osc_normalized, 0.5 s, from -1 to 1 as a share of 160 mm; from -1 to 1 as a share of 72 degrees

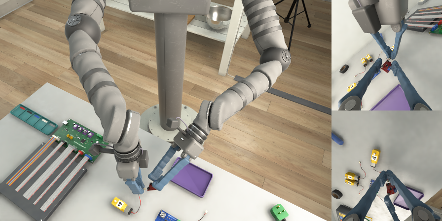R 732 -25 49, 21 8 -97, -97 -7 -21, 0. L 710 28 67, 68 -59 -44, -71 -40 -58, 31. Camera 957 89 724, -61 -8 -79, -11 99 -1

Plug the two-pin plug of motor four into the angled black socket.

[0.000, 0.000, 0.000, 0.000, 0.000, 0.000, 1.00, 0.001, -0.011, -0.004, 0.000, 0.000, 0.000, 1.00]
